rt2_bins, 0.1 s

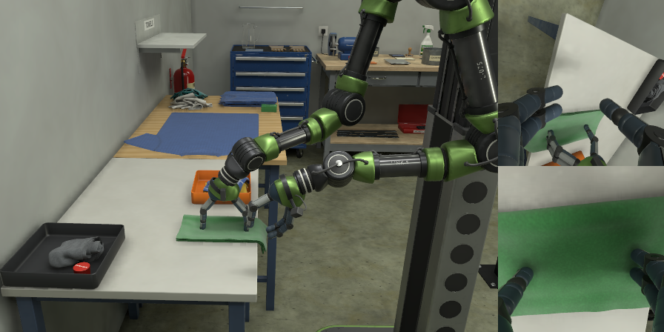R 535 -1 22, -1 0 -100, -100 0 1, 112, tips 0 -65 146, 12 64 147, -12 64 147. L 430 204 131, 52 -7 -85, 84 23 50, 42, tips 0 30 145, 12 -29 147, -12 -29 146. Base. Camera 461 1200 686, 0 -93 -37, -100 -1 1

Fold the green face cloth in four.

0 128 128 129 128 128 128 62 128 133 128 128 123 128 128 123 128 128 128 128 128 128 128 169 128 128 128 128 128 128 128 128 128 128 128 128
